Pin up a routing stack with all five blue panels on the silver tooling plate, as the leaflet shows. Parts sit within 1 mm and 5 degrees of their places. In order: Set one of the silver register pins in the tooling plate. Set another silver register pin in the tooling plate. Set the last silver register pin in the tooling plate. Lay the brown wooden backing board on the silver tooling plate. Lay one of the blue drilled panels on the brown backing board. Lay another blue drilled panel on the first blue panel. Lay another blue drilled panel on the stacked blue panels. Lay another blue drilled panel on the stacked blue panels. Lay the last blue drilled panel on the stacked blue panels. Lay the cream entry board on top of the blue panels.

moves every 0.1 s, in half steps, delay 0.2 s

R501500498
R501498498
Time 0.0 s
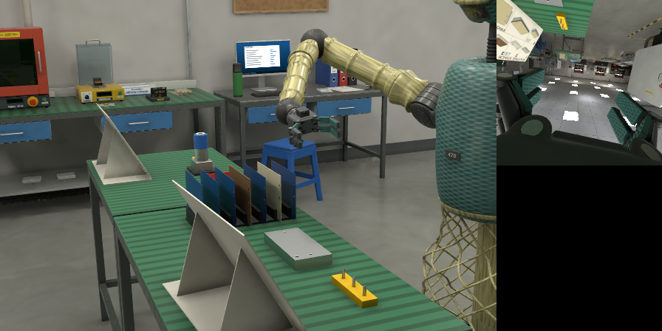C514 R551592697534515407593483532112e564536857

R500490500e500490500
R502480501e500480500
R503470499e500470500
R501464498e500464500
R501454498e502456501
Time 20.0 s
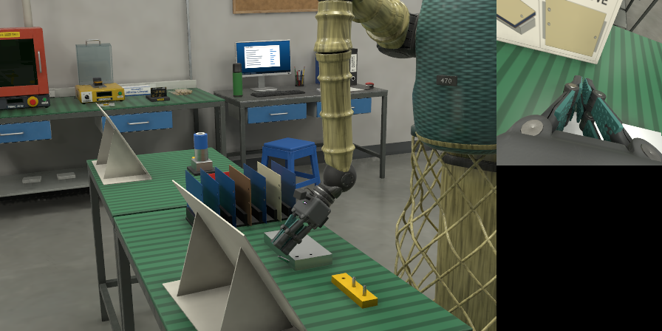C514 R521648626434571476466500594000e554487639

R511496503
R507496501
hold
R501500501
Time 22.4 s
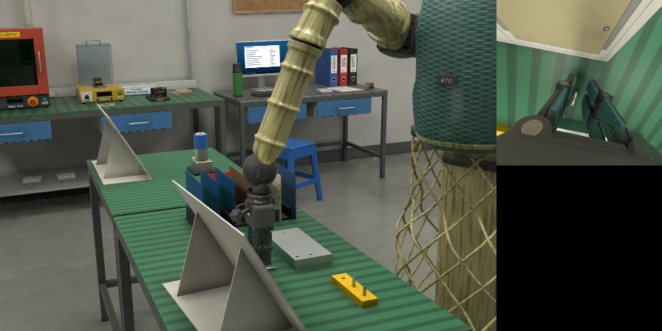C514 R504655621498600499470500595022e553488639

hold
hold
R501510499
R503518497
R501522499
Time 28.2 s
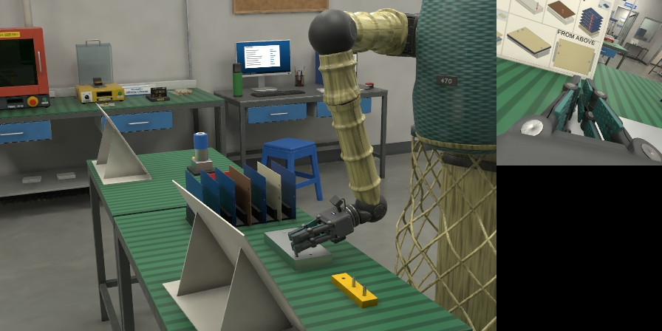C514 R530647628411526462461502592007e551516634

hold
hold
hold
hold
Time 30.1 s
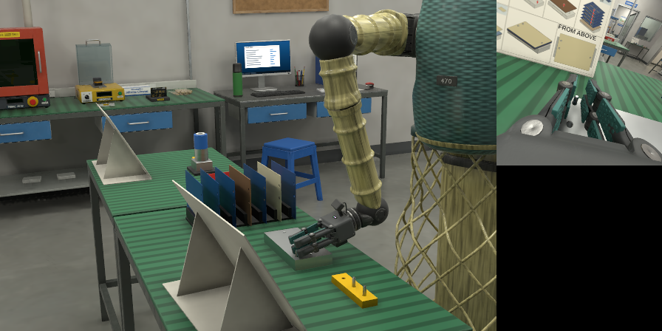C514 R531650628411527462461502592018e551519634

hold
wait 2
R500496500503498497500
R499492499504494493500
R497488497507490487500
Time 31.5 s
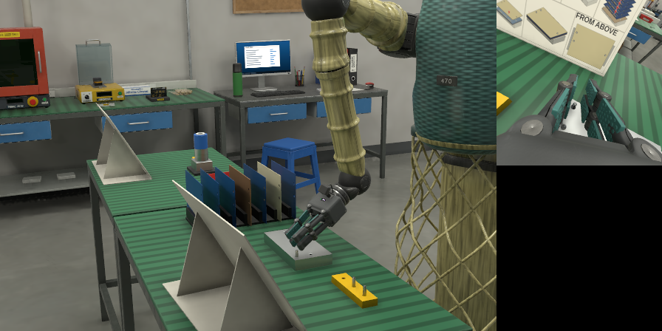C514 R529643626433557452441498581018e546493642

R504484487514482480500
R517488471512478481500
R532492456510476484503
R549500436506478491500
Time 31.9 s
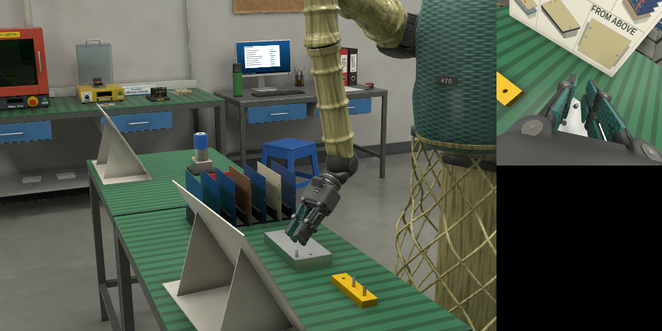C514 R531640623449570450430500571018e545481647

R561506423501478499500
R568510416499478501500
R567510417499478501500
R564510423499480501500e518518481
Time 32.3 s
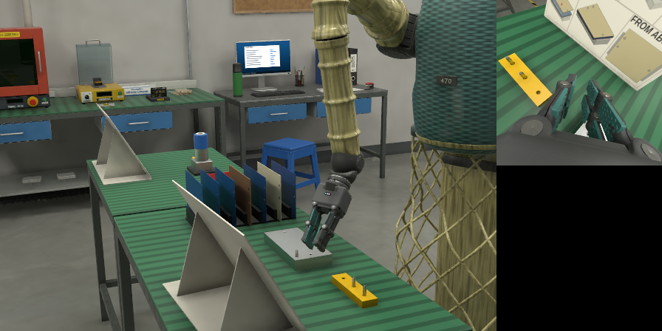C514 R543641607460573444419500559021e553480642

R561510428497482500500e494520494
R550510440499484499503e503516491
R539506451500486500500e515510487
R529502464500490500500e501510496
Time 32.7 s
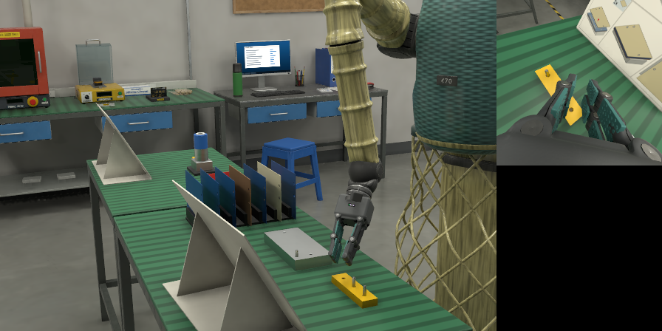C514 R555643592468572439412500547021e556484638

R520502480500494500500e483510506
R504502493e475510512
Re473508513
hold
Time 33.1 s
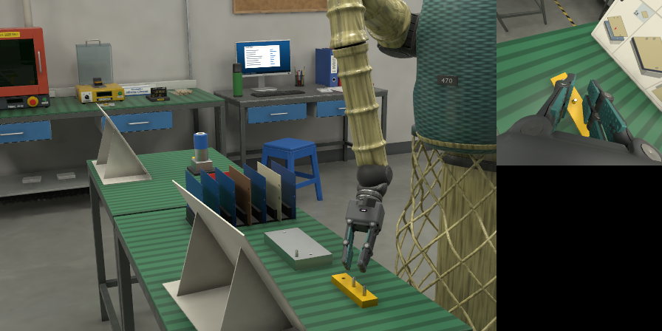C514 R560644587470572437410500543024e555485638

hold
hold
hold
hold
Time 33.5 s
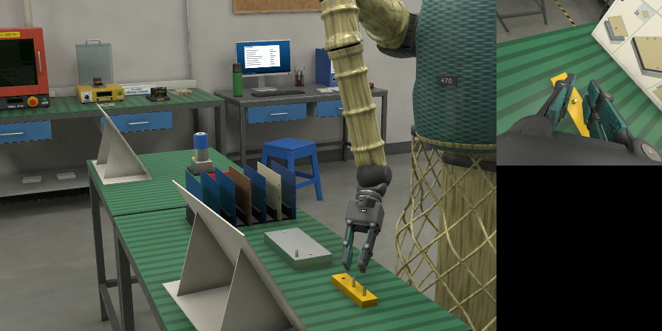C514 R560644587471572437409500543024e553486639

R499508496499500499497
R498516493
R498524493
R499526496
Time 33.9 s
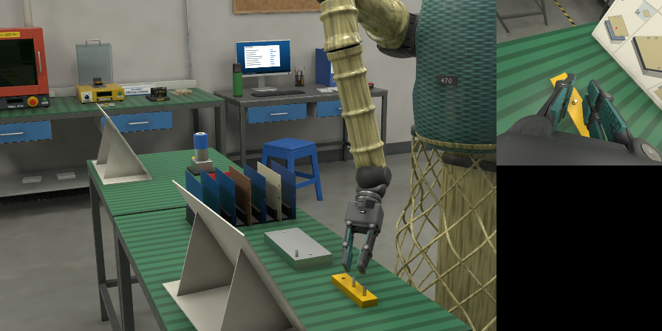C514 R560646586471572437409501543021e552488639

R500522500
R501514501
hold
hold
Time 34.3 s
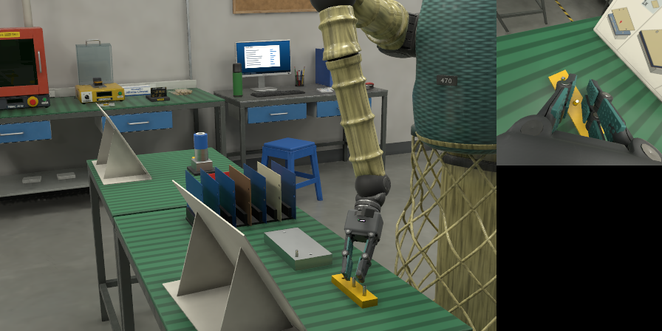C514 R559650586471572437410501543021e552492638

R500500500500500500479
R500500500
hold
hold
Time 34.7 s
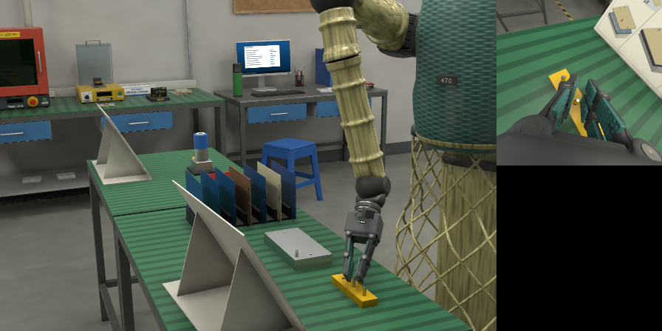C514 R559651586471572437410501543008e552493638

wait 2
R501482499
R500466503
R493450516500504500500
R482446536500508500500
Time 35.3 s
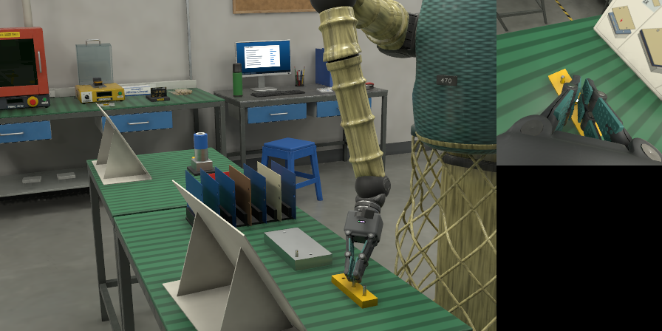C514 R559648586471572437409501543007e552489639

R468468564500514500500
R457494587500520500500
R452508595500522500500
R450508597500524500500
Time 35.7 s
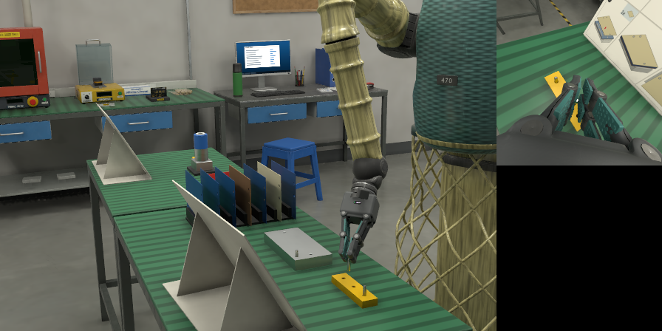C514 R554640596466572439413501549007e548482644

R452508595500522500500
R456508591500522500500
R462508580501520501500
R470506563501516501500
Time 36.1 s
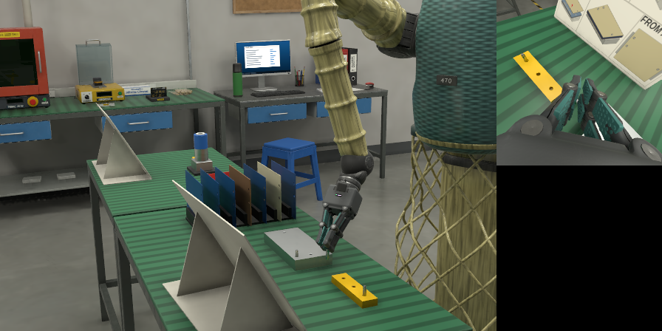C514 R544642617457572445422502563007e538484651

R481504540503510500500
R489502523500506500500
R496500510
R499500504
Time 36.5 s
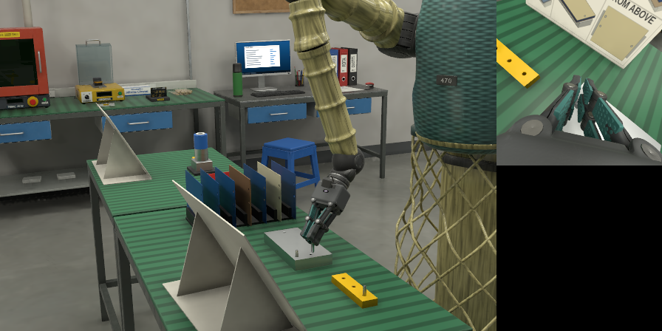C514 R538643628452573450429501570007e534485654

hold
hold
hold
R500504500
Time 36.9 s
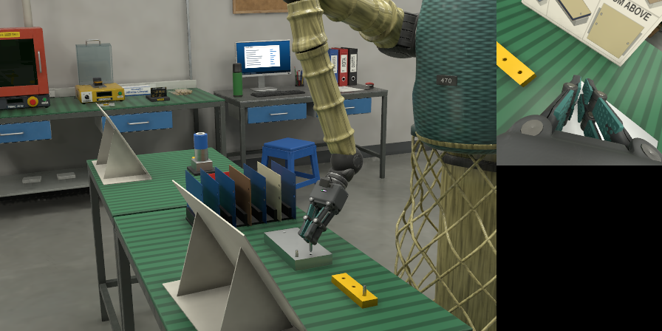C514 R537643629452572451430501571007e533486655

R499510499
R500514500
R500516500e489518503
R500518500e489520503
R500518500e493518499
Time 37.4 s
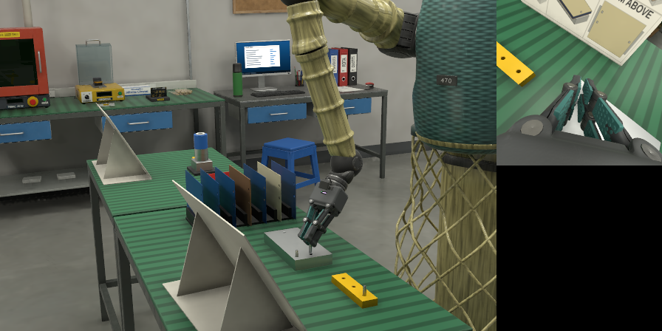C514 R537645629452572451429501571007e532489655

R500516500e499518496
R500512500e499512496
Re499508499
hold
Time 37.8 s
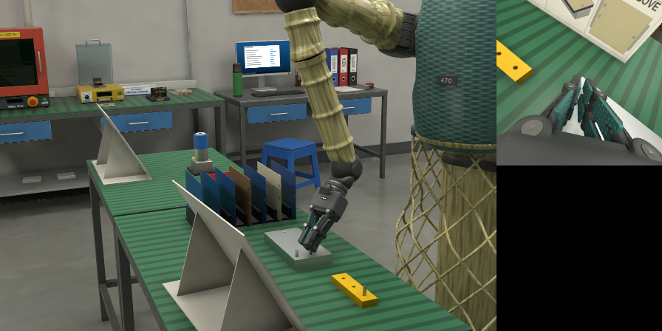C514 R537649629452572451429501571007e531492654

R500502500
hold
R500502500500500500511
hold
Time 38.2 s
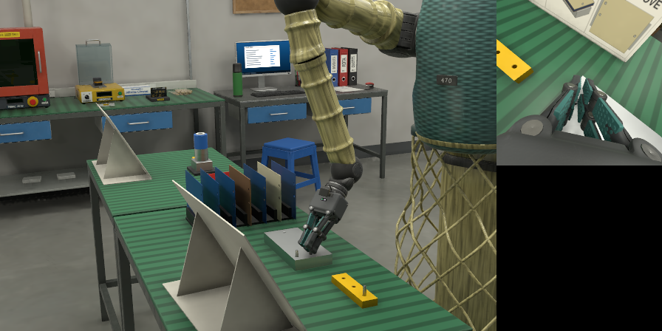C514 R537649629452572451430501571007e531493655

hold
hold
hold
hold
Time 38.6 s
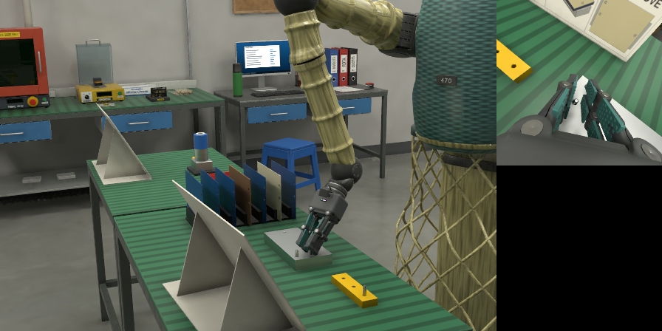C514 R537649629452572451430501571018e531493655

hold
R500484500
R503468497
R512454479503496500500
R523450456501492501500
R534470430500488500500
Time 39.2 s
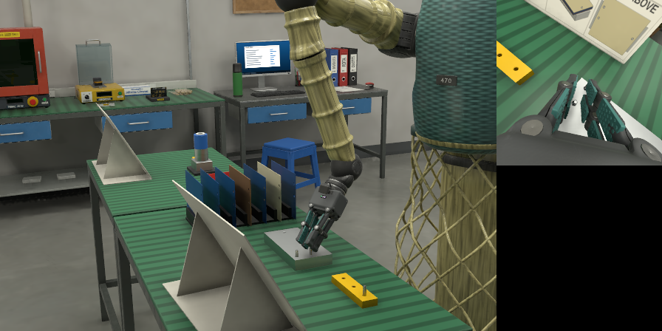C514 R538645629452572451429501571018e533486655

R543496413500484500503
R547508403499482501500
R547508403499482501503
R548506405499482501500
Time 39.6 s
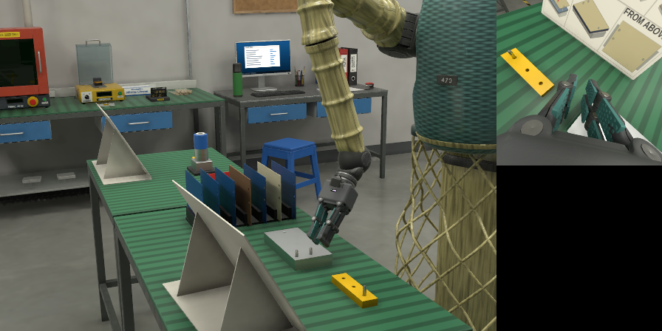C514 R545640613457572446422501563021e543483648

R548508405499482501500
R548508407499482499500
R545508413499482499500
R537506427499486501503
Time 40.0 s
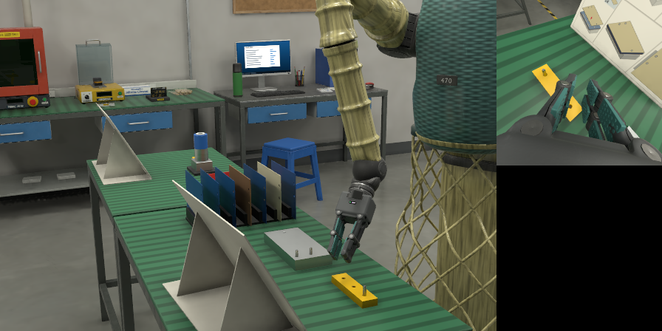C514 R556642592463571440415500552022e553485640

R529504442499488501503
R521500462499492499500e494512500
R511500477499496499500e477512509
R503500491e475510512
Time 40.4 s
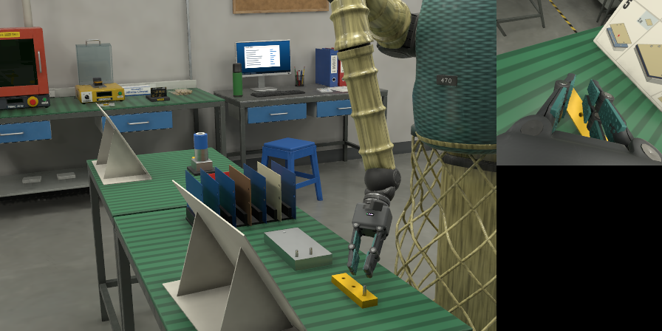C514 R563644578469571437410500544025e559487636

R500500497500498500500e475510512
hold
R500500500
hold
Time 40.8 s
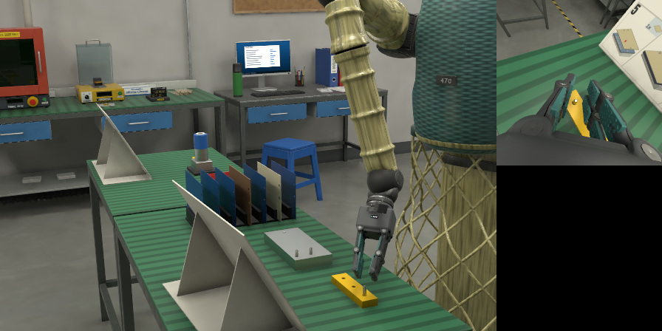C514 R564644575470571436409500542025e554489638

hold
R497508497500500500497
R496516493
R497524494
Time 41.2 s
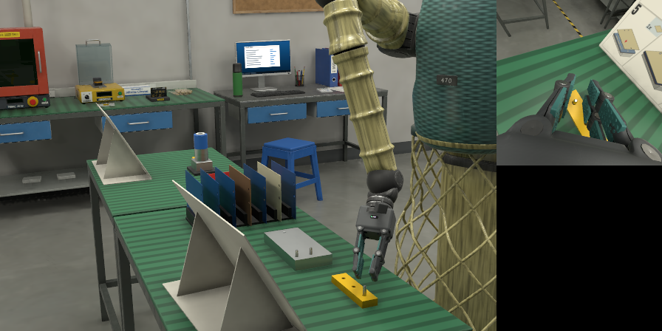C514 R564644575470571436409501542023e554490638

R499528499
R500524500
R500514500
hold
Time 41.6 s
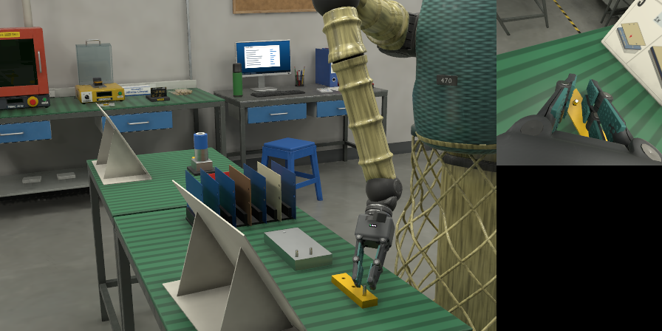C514 R563650574471571436409501542022e553495637

hold
R500500500500500500478
hold
hold
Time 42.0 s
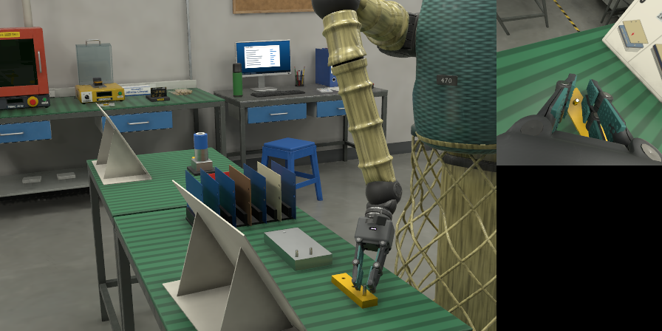C514 R563651574471571436409501542021e553496636

hold
hold
hold
R501484501
R500464503
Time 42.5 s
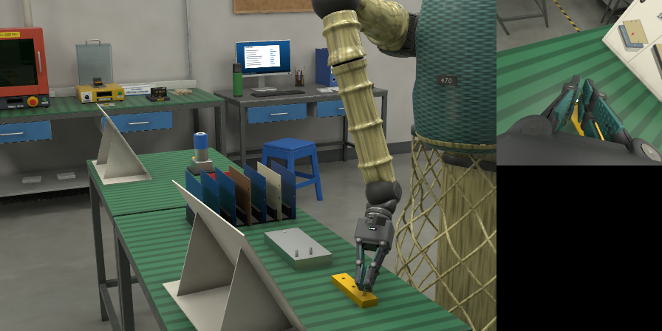C514 R563651574470571436409500542007e553496636

R497440509500502500500
R490428521500504500500
R480442550500506500500
R469466575500510500500e460464542
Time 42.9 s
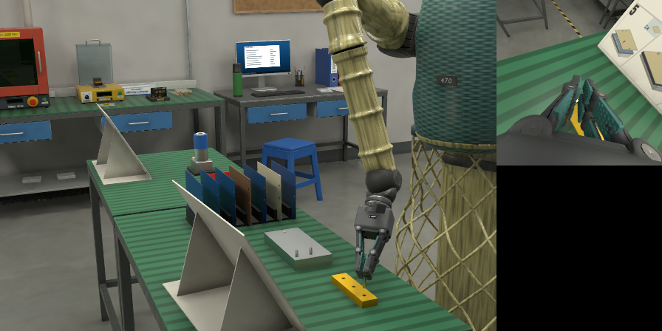C514 R562639576469571436410500544007e554484640

R458486593500512500500e450484543
R453498600500514500500
R456504602500514500500
R459504602500514500500
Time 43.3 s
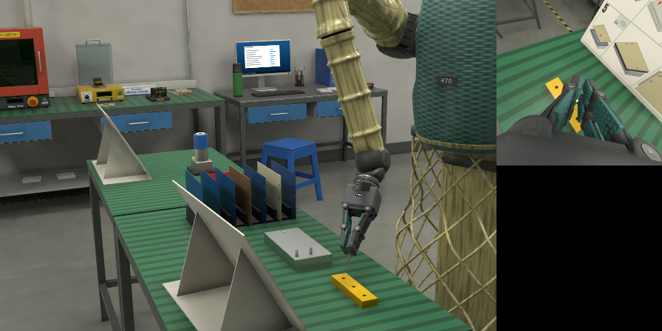C514 R554635595465571439414501551007e544479648

R458504601500514500500
R456504602500514500500
R456504602501514501500
R458504601501514501500e447506549
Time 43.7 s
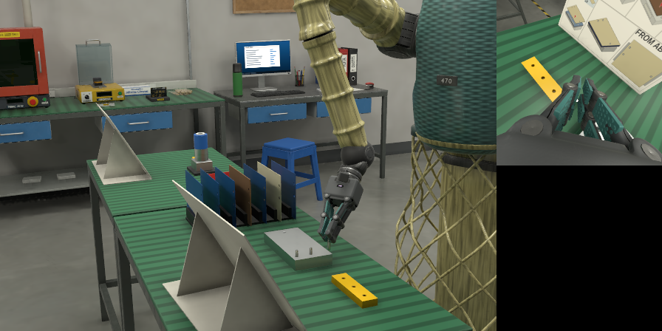C514 R545635617459571442419501559007e533480658

R459502600500514500500
R456504602500514500500
R456506602500512500500
R458506601501512501500
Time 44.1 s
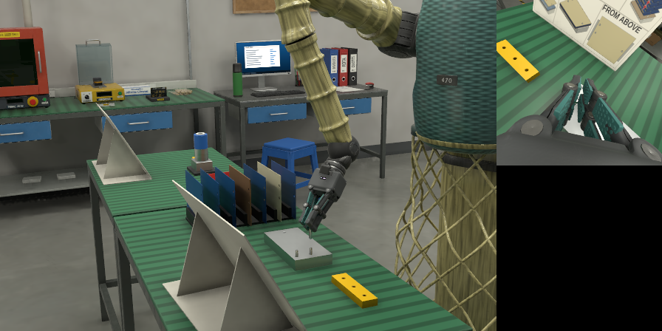C514 R535636639453571447426501567007e522482669

R459512597501514501500
R463518592500514500500
R467522580500510500500
R473520563501508501500
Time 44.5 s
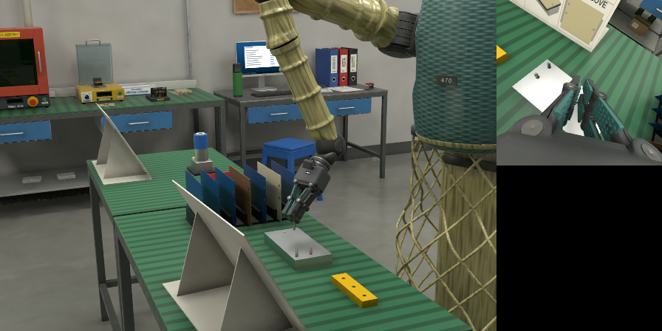C514 R526638660449571452432501574007e512486681

R482514541501506501500
R492508523
R499504510500502500500
R500502503
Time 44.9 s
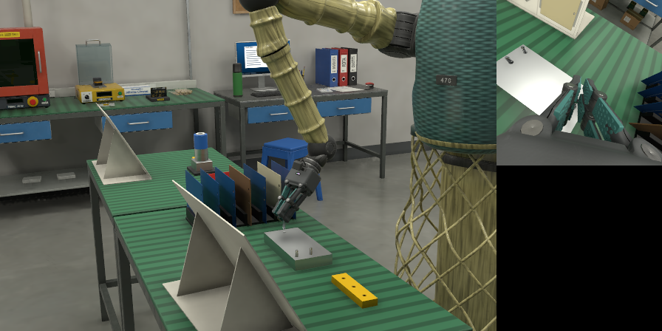C514 R522642670446571454435501576007e507490687

hold
hold
hold
hold
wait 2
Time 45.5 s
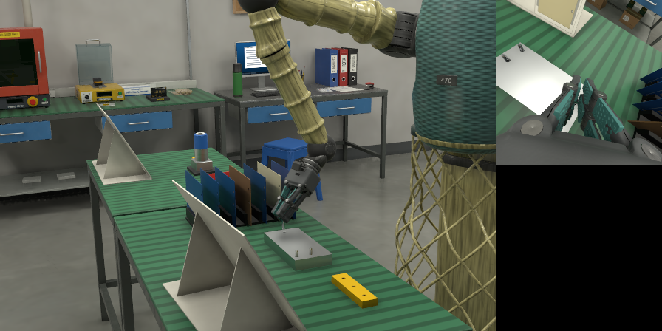C514 R522642671446571454436501577007e507491687

R501498499
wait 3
R501504501
R503508500500500497500
R503508500
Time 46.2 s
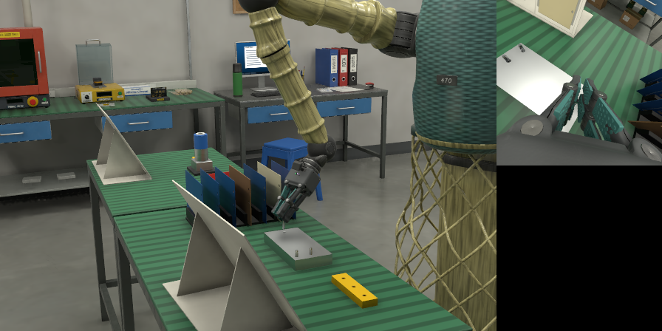C514 R522642670446571454436501577007e507490687

R503506500499500499500
R503508500499500499500
R501512499
R500518500
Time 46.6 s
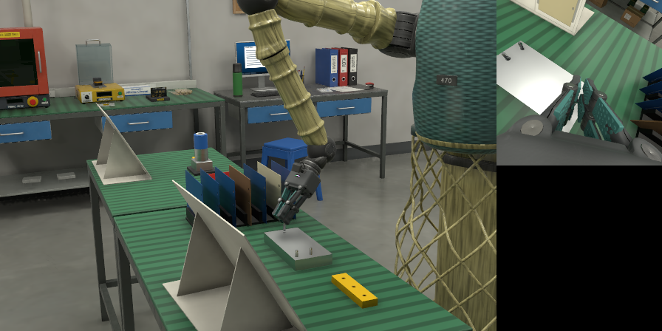C514 R522644670447572454436502577007e506493687

R501518501
R503516500
R501512499
hold
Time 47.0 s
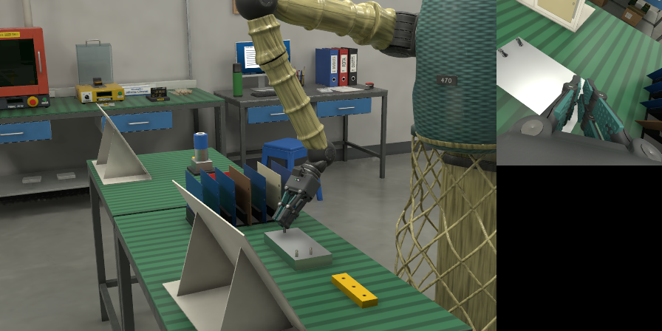C514 R522648670447571454436502577007e506497686

R503502500
hold
hold
R501500501500500500511
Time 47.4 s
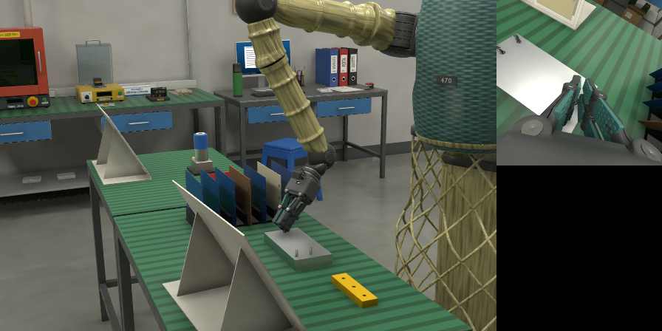C514 R522649670447571454436502577007e506498686

Re496500507
hold
hold
hold
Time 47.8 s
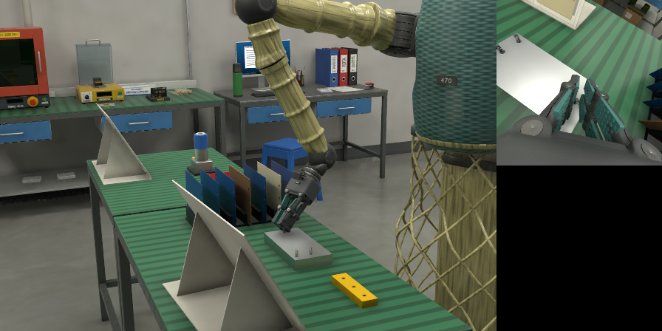C514 R522649671447571454436502577018e505498687

hold
R501484499
R499464499
R492438500501494501500
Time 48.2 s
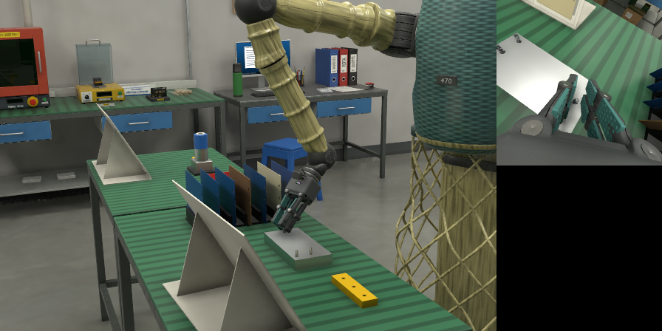C514 R522648670447571454436502577018e505497687

R480420503501488501500
R466410506501478501500
R453410511500472500500
R447414518500468500500
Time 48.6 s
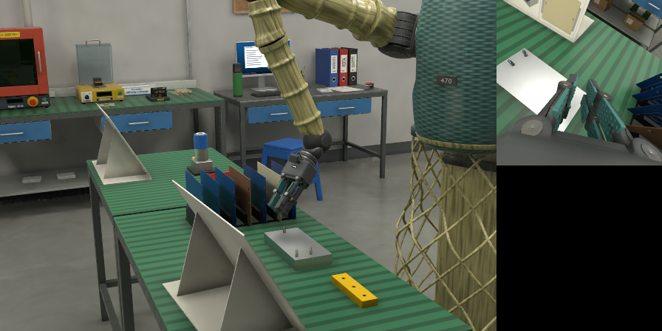C514 R519635671450571451431501573018e508484691

R448420525500464500500
R455432532500464500500
R460446539500464500500
R462460547500464500500
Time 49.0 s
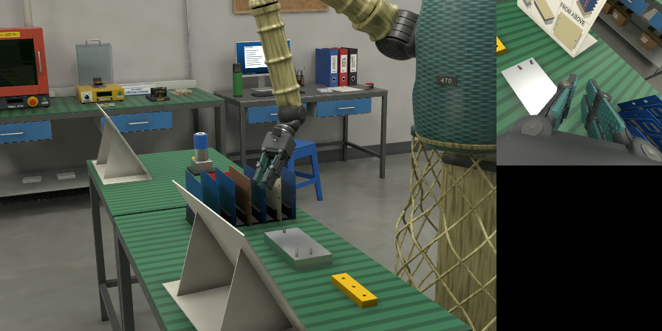C514 R507615676466571439413501550018e512455716

R467472554500464500500
R473484560500464500500
R475492563500462500500
R477500567500462500500
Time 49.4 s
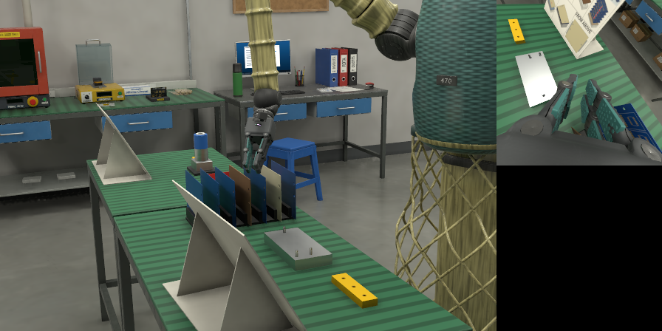C514 R500608687483571431403501525018e512449744

R480506570500464500500
R484510571500464500500
R484512571501464501500
R485512570501464501500
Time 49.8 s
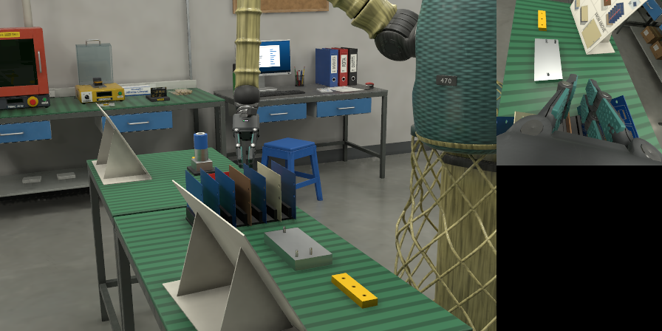C514 R496609703502570429400501498018e512450756

R487510565500466500500
R488508555500470500500
R491508544501476499500
R495504528501484499500e491514494
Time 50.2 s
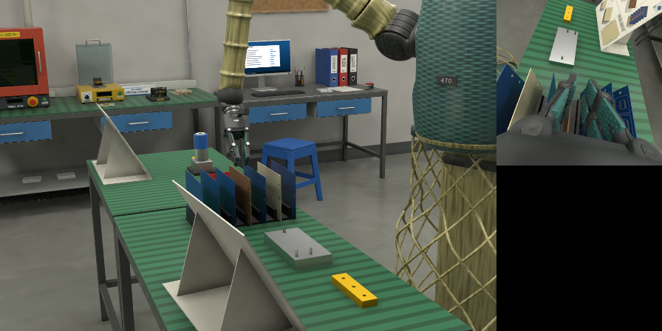C514 R492612717519571432404500473018e509454750

R497502517500490500500e494508503
hold
hold
hold
